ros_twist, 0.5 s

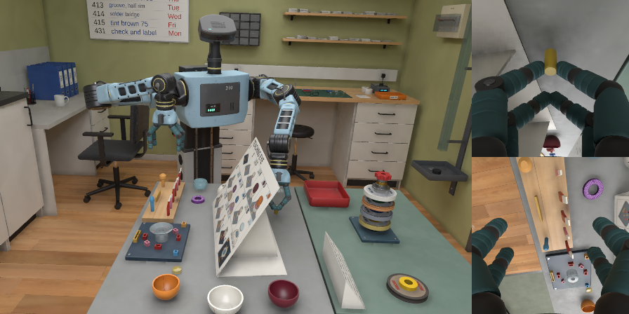R 333 -330 221, 0 0 -100, 64 77 0, 87, tips 19 -52 131, 19 52 131, -19 52 131, -19 -52 131. L 626 -39 44, 29 -19 -94, 56 83 1, 8, tips 19 12 130, 19 -12 130, -19 -5 128, -19 6 127. Base. Camera 1531 -738 638, -81 47 -34, 49 87 3

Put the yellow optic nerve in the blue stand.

right_twist: {linear: {x: 0.010, y: 0.000, z: -0.012}, angular: {x: 0.00, y: 0.00, z: 1.78}}
right_gripper: {position: 0.088}
right_thumb: {thumb_x: 0.000, thumb_y: 0.000, thumb_z: 0.000}
right_index: {index_x: 0.000, index_y: 0.000, index_z: 0.000}
right_middle: {middle_x: 0.000, middle_y: 0.000, middle_z: 0.000}
right_ring: {ring_x: 0.000, ring_y: 0.000, ring_z: 0.000}
left_twist: {linear: {x: -0.107, y: 0.089, z: 0.101}, angular: {x: 0.00, y: 0.00, z: -0.41}}
left_gripper: {position: 0.000}
left_thumb: {thumb_x: 0.000, thumb_y: 0.000, thumb_z: 0.000}
left_index: {index_x: 0.000, index_y: 0.000, index_z: 0.000}
left_middle: {middle_x: 0.000, middle_y: 0.000, middle_z: 0.000}
left_ring: {ring_x: 0.000, ring_y: 0.000, ring_z: 0.000}
cmd_vel: {linear: {x: 0.000, y: 0.000}, angular: {z: 0.000}}
